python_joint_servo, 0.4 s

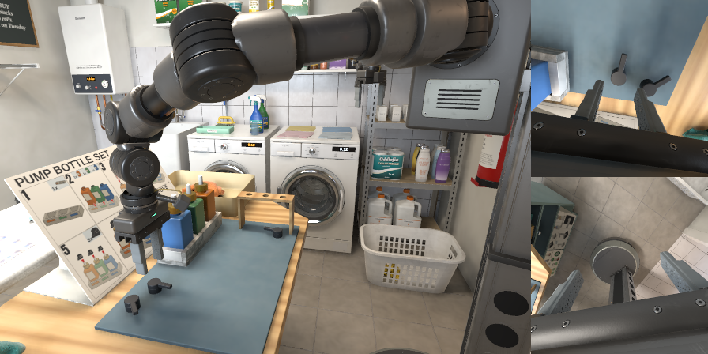R joints 135 53 -129 138 -71 17 -166, 370 -350 331, 0 0 -100, -42 -91 0, 110. L joints 82 54 -112 65 -62 8 -59, 521 555 83, -1 -1 -100, -30 95 0, 44. Torso joints 873. Base. Camera -2 883 453, 54 -78 -32, -82 -57 -1
right.servo_j([2.361, 0.933, -2.248, 2.417, -1.241, 0.291, -2.900])
right.gripper.move(0.110)
left.servo_j([1.434, 0.947, -1.960, 1.136, -1.084, 0.136, -1.026])
left.gripper.move(0.044)
torso.move(0.873)
base.move(0.000, 0.000, 0.000)

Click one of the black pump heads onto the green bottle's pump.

right.servo_j([2.357, 0.933, -2.250, 2.417, -1.239, 0.286, -2.901])
left.servo_j([1.408, 0.929, -1.991, 1.113, -1.029, 0.147, -1.024])
torso.move(0.874)
